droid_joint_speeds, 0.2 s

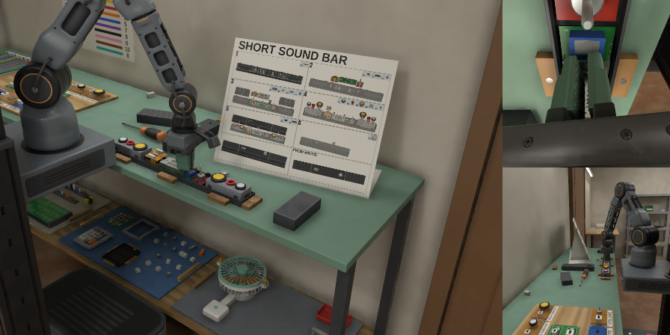R joints 51 29 128 0 23 26, 277 -272 41, 0 0 -100, -98 -22 0, 8. Torso joints 483. Base. Camera -635 -1152 695, 72 52 -46, 60 -80 4

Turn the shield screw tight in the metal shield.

[0.00, 0.00, 0.00, 0.00, 0.00, 2.17, 0.94, 0.000, 0.000, 0.000, 0.00]
